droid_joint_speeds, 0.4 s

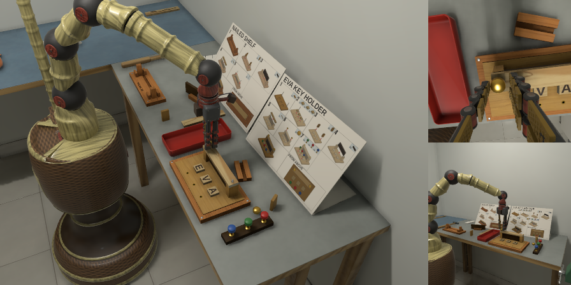R joints 47 8 28 80 0 65 137, 432 -431 119, 0 1 -100, -8 -100 -1, 33. Torso joints 98. Base. Camera 14 -1396 1073, 30 67 -68, 91 -41 0

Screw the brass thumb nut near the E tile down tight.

[0.00, 0.01, -0.01, 0.00, 0.00, 0.01, -2.18, 0.75, 0.000, 0.000, 0.000, 0.000]
